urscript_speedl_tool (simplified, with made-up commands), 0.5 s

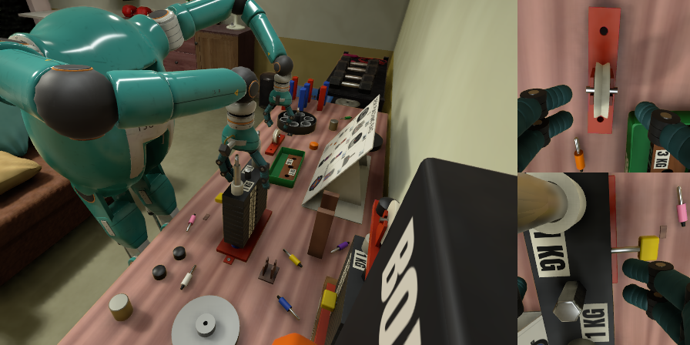R -29 430 560, 0 100 -1, -93 0 38, 77, tips 0 -71 144, 12 23 146, -12 23 146. L 103 520 1044, 0 100 -1, 93 0 -37, 50, tips 0 34 145, 12 -33 147, -12 -33 146. Base. Camera 623, 3 60 80, 100 -4 0

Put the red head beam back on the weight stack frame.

right: speedl(in_tool([0.000, 0.000, -0.029, 0.00, 0.00, 0.00]), a=5)
right: rq_move(133)
right: set_thumb([0.000, 0.046, 0.002])
right: set_index([0.000, 0.011, 0.000])
right: set_middle([0.000, 0.011, 0.001])
left: speedl(in_tool([-0.002, -0.002, 0.018, 0.00, 0.01, 0.00]), a=5)
left: rq_move(154)
left: set_thumb([0.000, 0.000, 0.000])
left: set_index([0.000, 0.000, 0.000])
left: set_middle([0.000, 0.000, 0.000])
set_base([0.000, 0.000, 0.000])
